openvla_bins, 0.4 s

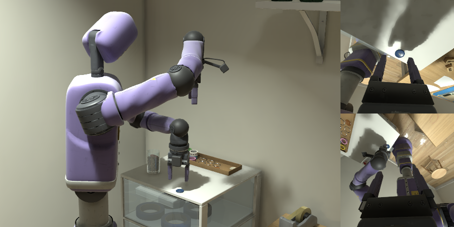R 71 -50 1515, -1 97 26, 8 25 -96, 68. L 28 221 1673, -1 97 26, 97 7 -23, 48. Camera 696, 0 -97 -26

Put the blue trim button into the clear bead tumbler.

128 128 128 128 128 128 255 133 146 124 128 128 128 179
